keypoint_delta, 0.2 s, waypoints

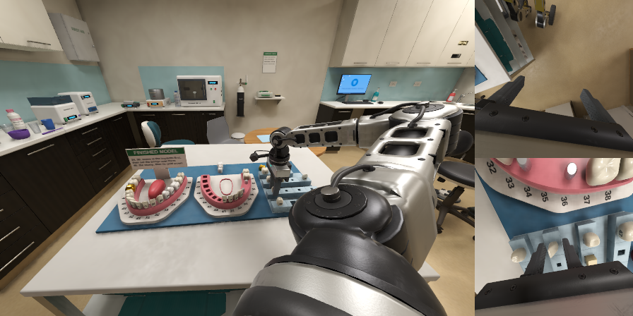R 140 388 479, -1 100 2, -10 -2 99, 33. L -444 47 -166, 0 100 0, -53 0 -85, 110. Base. Head -58 28. Camera 1287, 0 47 88, 100 0 0

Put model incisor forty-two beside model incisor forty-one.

R500501500497499533503500467 L500500500 B499500500 E500500
